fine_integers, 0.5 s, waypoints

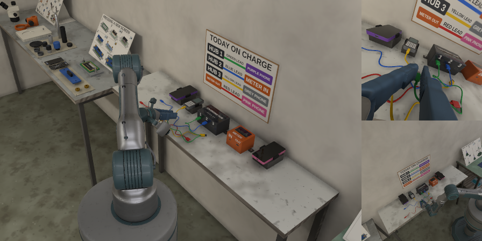R 397 572 914, 92 17 -35, 23 -97 13, 10. Base. Camera -171 -862 2024, 31 74 -59, 92 -38 1
39739,57232,91386,-25307,-4111,-17798,1014,0,0,0

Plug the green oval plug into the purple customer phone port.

39327,67660,91140,-25042,-4587,-17620,562,3,-1,-1
